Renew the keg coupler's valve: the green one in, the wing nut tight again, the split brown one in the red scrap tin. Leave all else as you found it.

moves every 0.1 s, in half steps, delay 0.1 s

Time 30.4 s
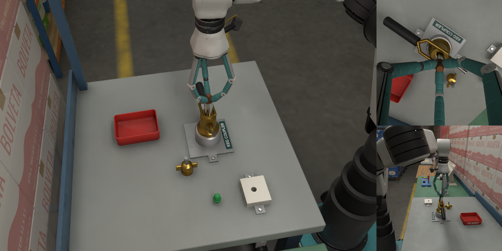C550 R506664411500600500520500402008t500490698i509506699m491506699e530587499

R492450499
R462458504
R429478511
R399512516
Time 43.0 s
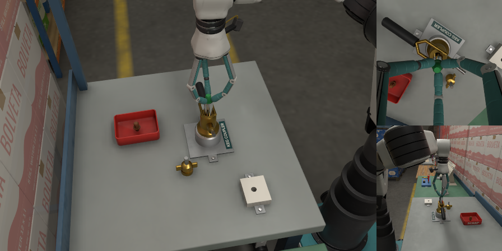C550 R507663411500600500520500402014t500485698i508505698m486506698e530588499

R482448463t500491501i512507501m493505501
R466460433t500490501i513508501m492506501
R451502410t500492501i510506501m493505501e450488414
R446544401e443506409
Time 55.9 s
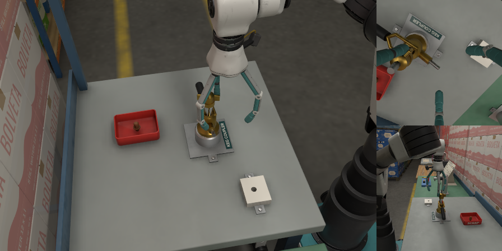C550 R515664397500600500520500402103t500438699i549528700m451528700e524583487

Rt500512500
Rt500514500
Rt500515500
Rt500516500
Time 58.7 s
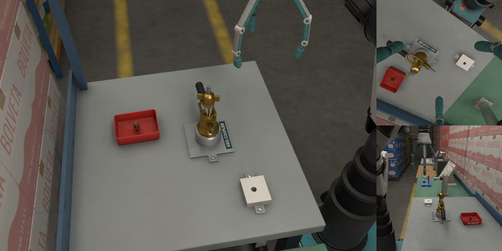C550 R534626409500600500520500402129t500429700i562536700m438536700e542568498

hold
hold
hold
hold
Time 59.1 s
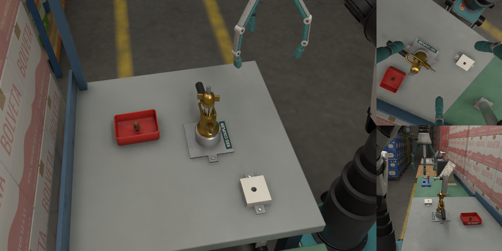C550 R534626409500600500520500402129t500429700i562536700m438536700e542568498

done
